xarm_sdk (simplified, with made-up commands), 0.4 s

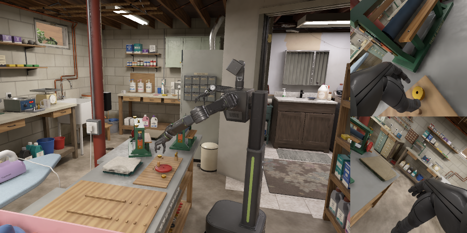R 544 -436 301, 14 13 -98, 93 32 17, 80, tips 13 -7 104, 17 86 105, 3 85 105, -11 86 102, -23 85 87. L 493 423 52, 0 0 -100, -97 -25 0, 26, tips 13 -13 104, 13 -66 105, 5 -37 62, -8 -34 55, -18 -33 50. Base. Camera -395 1860 667, 46 -86 -20, -88 -47 2
right.set_servo_cartesian([543.5, -436.5, 301.2, 170.0, -4.4, 109.8])
right.set_gripper_position(845)
right.move_thumb(12.6, -7.1, 104.3)
right.move_index(17.4, 86.1, 105.0)
right.move_middle(3.3, 85.3, 105.2)
right.move_ring(-11.0, 86.4, 102.0)
right.move_little(-23.4, 84.9, 87.0)
left.set_servo_cartesian([492.6, 423.0, 52.4, 179.8, 0.1, -75.8])
left.set_gripper_position(270)
left.move_thumb(12.8, -13.0, 104.3)
left.move_index(12.7, -65.7, 105.5)
left.move_middle(5.3, -36.7, 62.3)
left.move_ring(-8.4, -34.0, 55.2)
left.move_little(-18.1, -33.0, 50.1)
base.move(0.0, 0.0, 0.0)

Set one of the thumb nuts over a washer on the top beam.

right.set_servo_cartesian([543.4, -436.5, 301.2, 170.0, -4.4, 109.8])
right.set_gripper_position(850)
right.move_thumb(12.7, -7.7, 104.4)
right.move_middle(3.3, 85.8, 105.1)
right.move_ring(-11.0, 86.6, 102.0)
left.set_servo_cartesian([491.5, 422.0, 25.3, 179.8, 0.1, -75.8])
left.set_gripper_position(265)
left.move_thumb(13.0, -13.0, 104.7)
left.move_index(12.8, -65.6, 105.0)
left.move_middle(5.3, -36.3, 62.4)
left.move_ring(-7.7, -34.1, 55.2)
left.move_little(-17.8, -33.7, 50.0)
